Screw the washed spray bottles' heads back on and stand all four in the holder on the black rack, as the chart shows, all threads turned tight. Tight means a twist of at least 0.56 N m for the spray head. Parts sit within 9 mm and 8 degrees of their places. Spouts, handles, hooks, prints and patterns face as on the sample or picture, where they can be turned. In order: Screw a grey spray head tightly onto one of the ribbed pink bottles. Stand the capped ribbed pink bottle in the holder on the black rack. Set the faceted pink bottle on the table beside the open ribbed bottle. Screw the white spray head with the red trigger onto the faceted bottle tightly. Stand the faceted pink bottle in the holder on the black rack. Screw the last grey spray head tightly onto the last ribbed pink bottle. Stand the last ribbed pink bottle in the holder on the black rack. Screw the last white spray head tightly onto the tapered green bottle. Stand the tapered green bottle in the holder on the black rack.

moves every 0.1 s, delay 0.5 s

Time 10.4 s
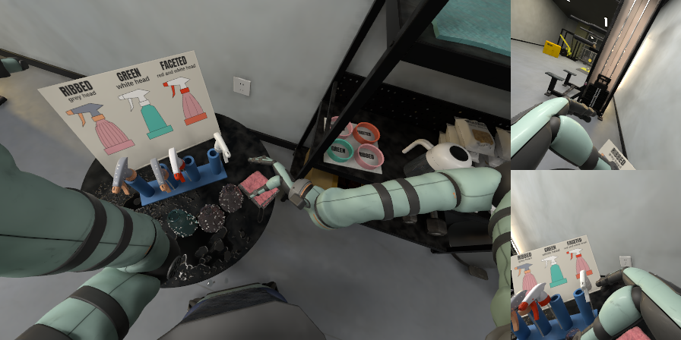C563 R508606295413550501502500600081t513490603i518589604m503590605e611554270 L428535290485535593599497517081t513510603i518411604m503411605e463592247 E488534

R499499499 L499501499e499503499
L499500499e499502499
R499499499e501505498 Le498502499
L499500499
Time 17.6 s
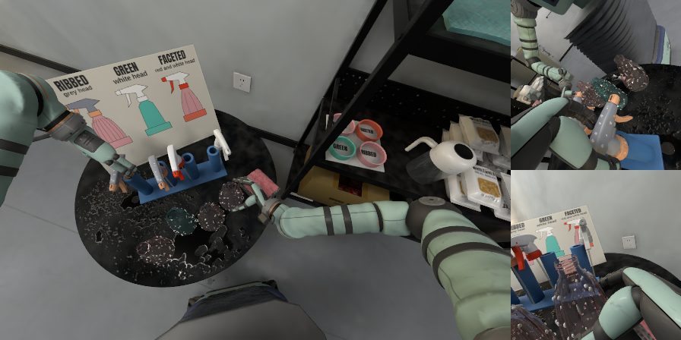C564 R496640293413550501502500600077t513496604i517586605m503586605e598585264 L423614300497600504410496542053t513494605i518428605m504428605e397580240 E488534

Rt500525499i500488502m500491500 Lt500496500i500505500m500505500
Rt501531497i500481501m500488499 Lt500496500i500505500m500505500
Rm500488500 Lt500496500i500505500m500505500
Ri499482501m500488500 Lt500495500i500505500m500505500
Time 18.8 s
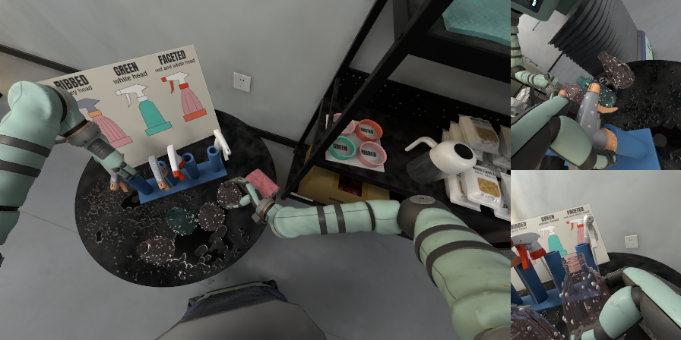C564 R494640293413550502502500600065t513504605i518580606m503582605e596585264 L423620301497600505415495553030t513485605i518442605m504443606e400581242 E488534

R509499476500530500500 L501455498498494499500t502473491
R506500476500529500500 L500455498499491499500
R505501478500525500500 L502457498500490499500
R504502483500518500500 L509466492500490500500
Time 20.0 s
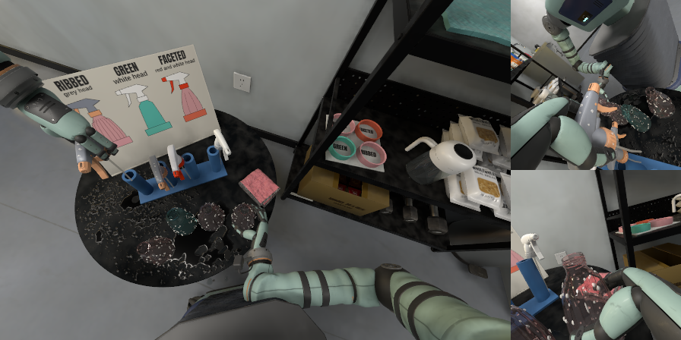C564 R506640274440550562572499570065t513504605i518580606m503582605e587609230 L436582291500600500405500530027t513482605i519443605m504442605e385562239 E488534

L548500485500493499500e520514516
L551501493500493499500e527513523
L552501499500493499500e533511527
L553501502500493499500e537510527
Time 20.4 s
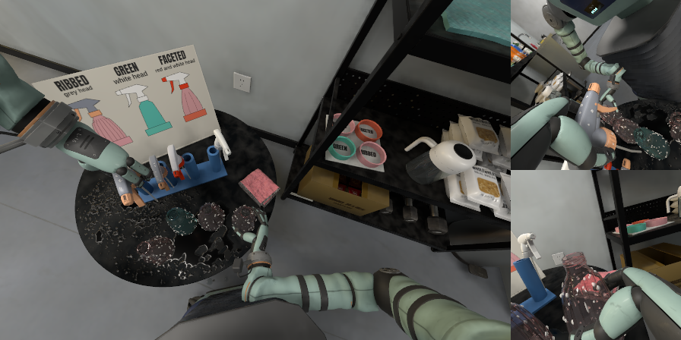C564 R506640274440550563572499569065t514504605i518580606m503582605e587609229 L455582278499600500402499519027t513482605i519443605m504442605e387568238 E488534

L552501502500493499500e539509525
L550501502501494499500e539507522
L546500502501494500500e537505518
L536500501501495500500
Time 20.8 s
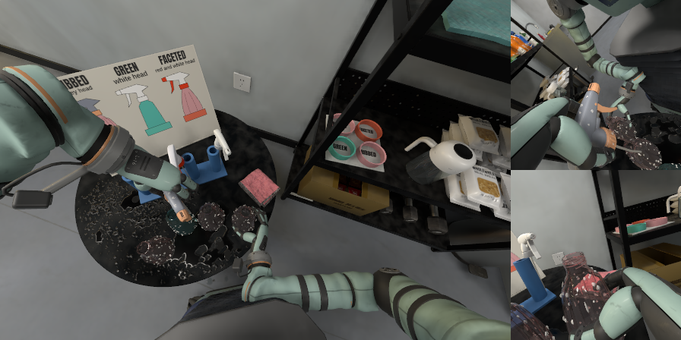C564 R506640274440550563572499569065t514504605i518580606m503582605e587609229 L473583274499600500400499510027t513482605i519443605m504442605e394571244 E488534

L525500500501497499500
L513499500
Rt500528497m501489500 L504499500
hold
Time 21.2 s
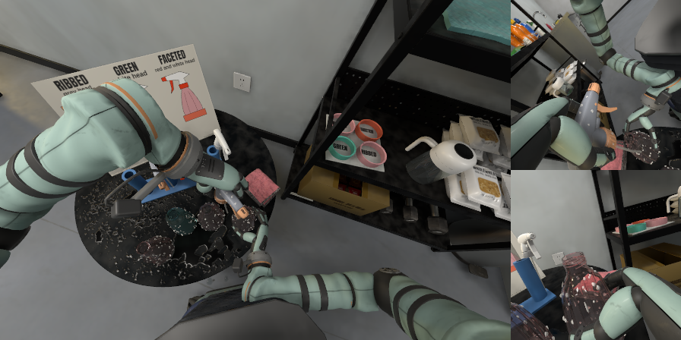C564 R506640274440550563572499569065t514504605i518580606m503582605e587609229 L495584275500600499400500500027t513482605i519443605m504442605e410574256 E488534

hold
hold
hold
R500499500
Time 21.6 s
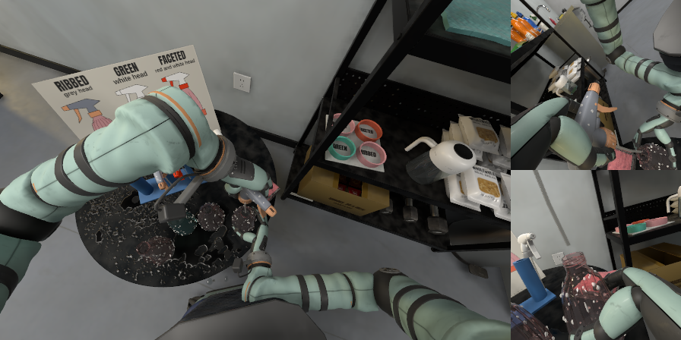C564 R506640274440550563572499569065t514504605i518580606m503582605e586609229 L504584275500600500400500496027t513482605i519443605m504442605e419574260 E488534

hold
R500499500
hold
hold
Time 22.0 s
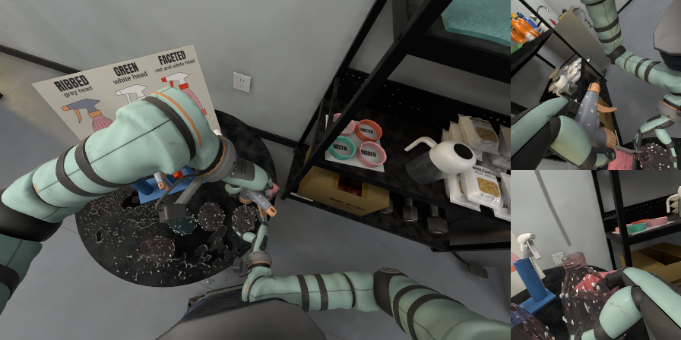C564 R506640274440550562572499569065t513504605i518580606m504582605e586609229 L504584275500600500400500496027t513482605i519443605m504442605e420575260 E488534

L500500503
L500502505501499500500
L500506503
L501511500501499500500
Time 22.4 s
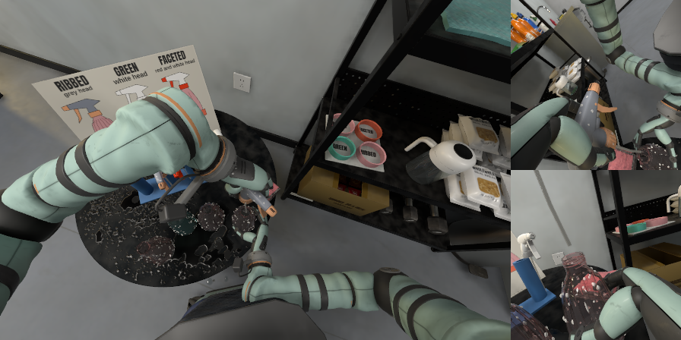C564 R506640274440550562572500569065t513504605i518580606m504582605e587609230 L504584275500600500400500496027t513482605i519443605m504442605e420575260 E488534

L501518498501493500500
L501525497500483500500e500523483
L502528496500469500500e502528479
L502529497500456501500e506528478
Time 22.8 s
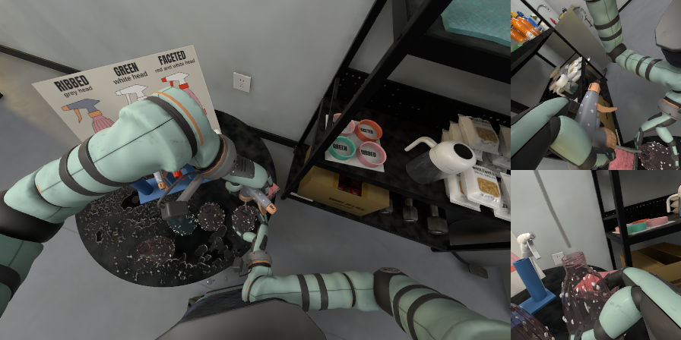C564 R506640274440550562572500569065t513504605i518580606m504582605e587609230 L504586277500600501400500495027t513482605i519443605m504442605e420576259 E488534

L501527498500449501500e514528479
L501524498501446500500t503473491i498518494e525530478
L501521499501445500500e537532474
L502518499501447500500e548533467
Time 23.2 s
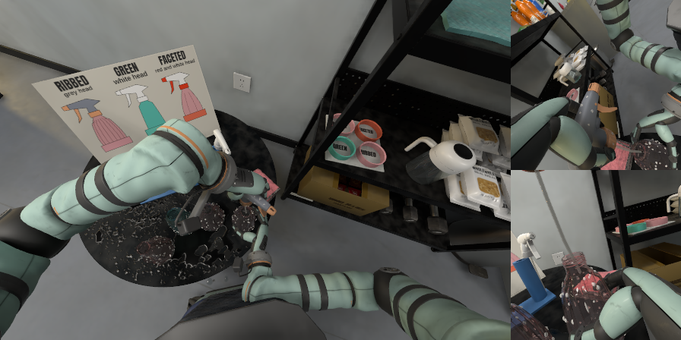C564 R506640274440550562572500569065t513504605i518580606m504582605e587609229 L505597276500600501405500469027t513482605i519443605m504442605e420585252 E488534

L501516499501455500500e547527465
L500513499501466501500e537518470
L500511499501481501500e518508485
L500509499501495501500e498500500
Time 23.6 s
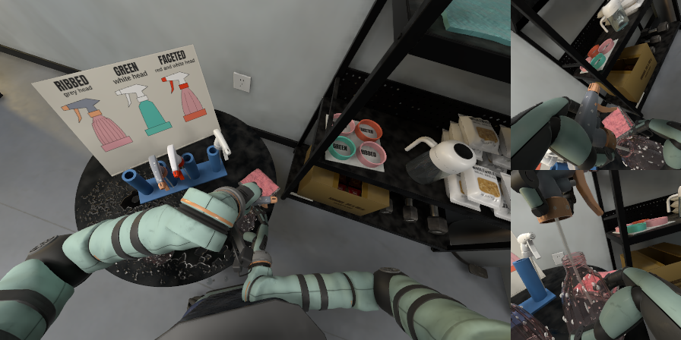C564 R506640274440550562572500569065t513504605i518580606m504582605e587609230 L505609276499600499457499410027t514482605i519443605m504442605e431598242 E488534

L500505500501508501500e481493514
L500501500500520500500
R500499499500500500500 L500500499500532500500
L500499499500542500500
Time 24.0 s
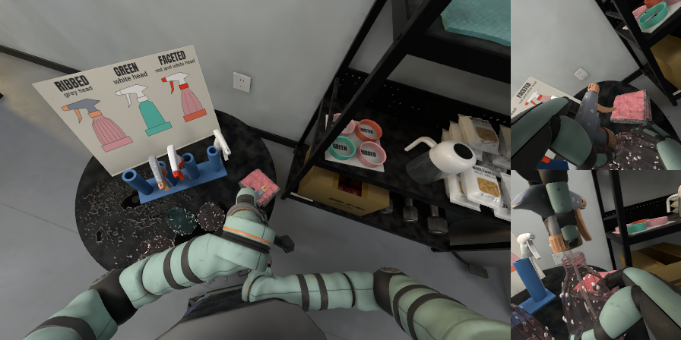C564 R505640274440550562572500569065t513504605i518580606m504582605e586609230 L505615276500600499505499400027t514482605i519443605m504443605e445606231 E488534

L499499499499547500500
L499498499499550499500
L499498499499551499500
R500499500500499500500 L499498499499551499500
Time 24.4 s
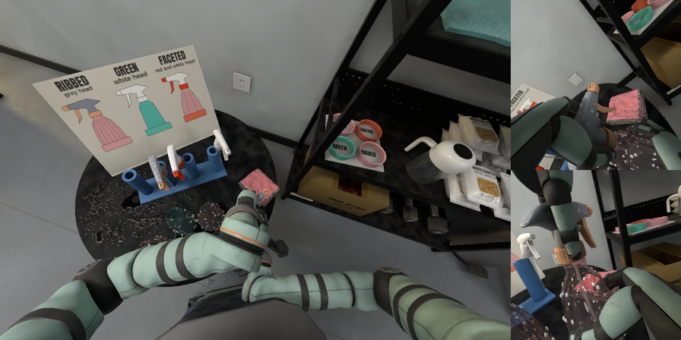C564 R506640274440550562572500569065t514504605i518580606m504582605e586609230 L506618276498600501479501402027t514482605i519443605m504443605e433601239 E488534

R501499500500493500500e509493515 L500498500499550499500
R502499501500486500500 L500498501499550499500e500476518
R503499502500477500500 L500500501500549499500
R503499502500470500500 L500502500500548499500
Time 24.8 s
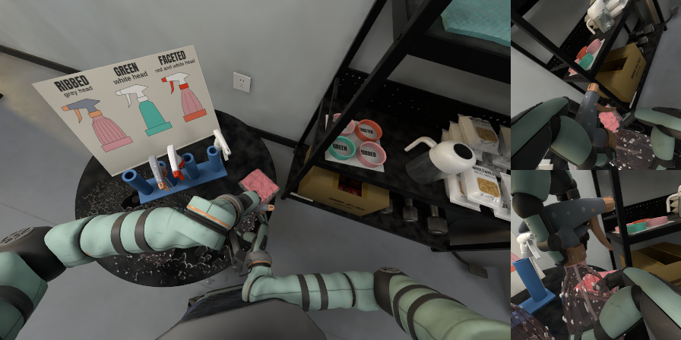C564 R506640274440550562572500569065t514504605i518580606m504582605e587609230 L506619276498600501418499442027t514482605i519443605m504443605e415586250 E488534

R504499503500468500500 L500501500500549500500
R504499503500467500500 L500500499499549500500
R503498503500466500500 L500500499499549500500t499473491
R502498503500466500500e512460533 L500500500500549499500
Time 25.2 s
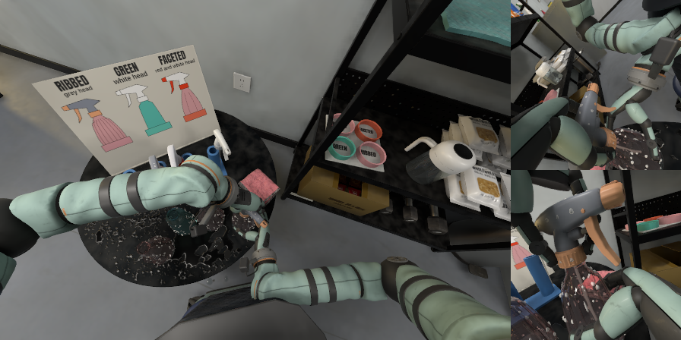C564 R506640274428550549556500583064t514504605i518580606m504582605e594603239 L506619276500600502401499514026t515482605i518443605m504443605e414575257 E488534

R502498503500467500500 L500500500500548499500
R501498503499468500500 L499500499500547500500
R500498502499473500500t498526497m501488500 L499500500500539500500
R500499502500481499500 L500500500500528500500t498473491
